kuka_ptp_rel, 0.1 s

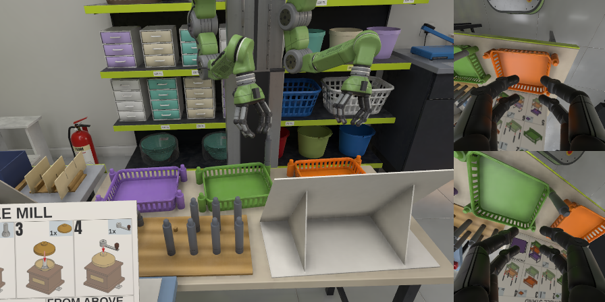R joints -19 -29 44 102 142 122 40, 427 -65 205, 30 16 -94, -47 88 0, 34, tips 18 -25 147, 18 25 146, -18 25 146, -18 -25 146. L joints 31 -37 40 112 150 133 19, 356 271 194, 29 -19 -94, 0 98 -19, 34, tips 18 25 147, 18 -25 147, -18 -25 147, -18 25 147. Torso joints 773. Base. Camera 1258 -190 613, -87 3 -50, 5 100 -3

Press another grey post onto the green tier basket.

R: PTP_REL {A1 3.36, A2 2.19, A3 -0.35, A4 -1.92, A5 1.13, A6 -0.59, A7 -1.49}
R: GRIP(33.9)
L: GRIP(34.6)
